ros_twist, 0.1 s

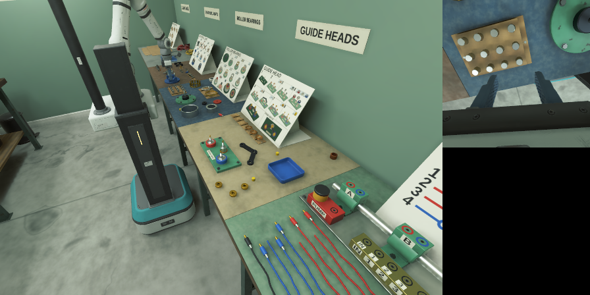R 293 -294 131, 0 0 -100, -99 12 0, 58. Base. Camera -1322 -105 637, 76 -25 -59, -35 -93 -6

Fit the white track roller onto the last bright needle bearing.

twist: {linear: {x: 0.034, y: -0.111, z: -0.001}, angular: {x: 0.00, y: 0.01, z: 0.44}}
gripper: {position: 0.062}
cmd_vel: {linear: {x: 0.000, y: 0.000}, angular: {z: 0.00}}
